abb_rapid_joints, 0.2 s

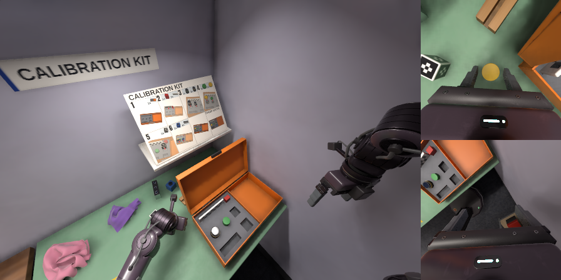R joints 23 124 -23 131 -71 26 122, 302 -413 323, 0 0 -100, 0 -100 0, 110. L joints -11 10 -21 106 -13 -71 18, 429 95 18, 33 -11 -94, -32 -95 0, 58. Torso joints 798. Base. Head -9 39. Camera 138 -15 740, 77 -12 -63, -15 -99 0
T_ROB_R: MoveAbsJ [22.8,124.5,-22.7,131.2,-70.9,25.8,122.0], vmax, fine, tool0;
T_ROB_R: g_MoveTo 110.0;
T_ROB_L: MoveAbsJ [-10.5,10.4,-21.1,105.6,-12.6,-71.3,17.9], vmax, fine, tool0;
T_ROB_L: g_MoveTo 57.7;
Set_torso [798.0];
Set_base [0.0,0.0,0.0];
Set_head [-8.6,38.9];

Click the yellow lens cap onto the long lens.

T_ROB_L: MoveAbsJ [-10.5,10.5,-21.3,105.5,-12.5,-71.2,18.0], vmax, fine, tool0;
T_ROB_L: g_MoveTo 51.7;
Set_base [-0.1,0.0,0.0];
